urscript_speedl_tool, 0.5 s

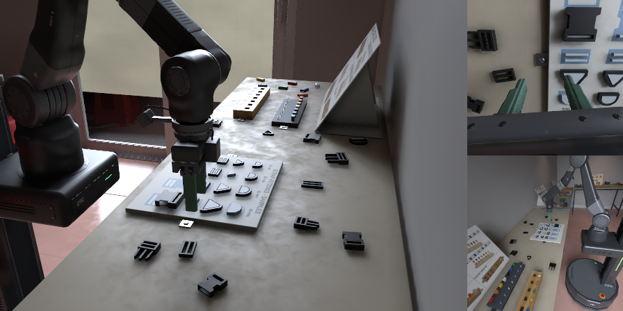R -71 392 693, 1 100 1, 17 -1 98, 55. Base. Camera 457, 0 41 91, 100 0 0

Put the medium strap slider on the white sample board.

speedl(in_tool([-0.006, -0.145, 0.052, 0.00, 0.01, -0.12]), a=5)
rq_move(128)
set_base([0.000, 0.000, 0.000])
